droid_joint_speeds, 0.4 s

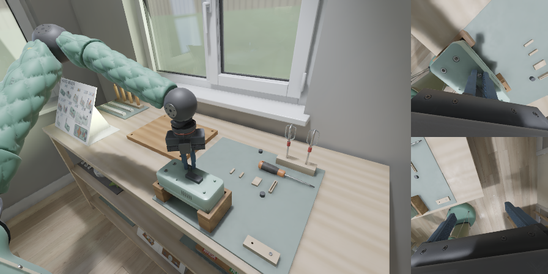R joints -3 118 22 115 -57 93 -148, 564 -478 317, 0 0 -100, 0 -100 0, 110. L joints 127 35 -115 126 114 -71 123, 571 52 136, 0 0 -100, 68 -74 0, 14. Torso joints 453. Base. Camera 263 -335 553, 60 59 -54, 67 -74 -7

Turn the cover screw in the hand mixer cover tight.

[0.00, 0.00, 0.00, 0.00, 0.00, 0.00, 0.00, 0.00, -0.18, 0.06, 0.20, -0.01, -0.09, -0.17, -1.48, 1.00, -0.001, 0.000, 0.000, 0.000]
